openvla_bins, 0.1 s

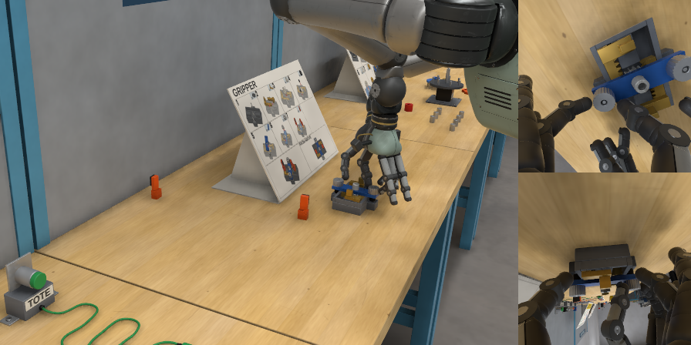R 263 10 1526, -27 91 -33, 91 13 -39, 72, tips 0 -46 146, 23 77 145, 0 43 147, -23 77 145. L 277 30 1451, -5 93 38, -55 -34 77, 28, tips 0 24 144, 23 -85 142, 0 -22 145, -23 -84 143. Base. Camera 619, 4 -93 -37

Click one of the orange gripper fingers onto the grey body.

129 119 128 128 128 128 175 128 130 128 128 128 128 128 128 128 128 128 128 129 122 125 128 128 128 61 128 128 128 128 124 126 128 127 128 128 122 124 128 128 128
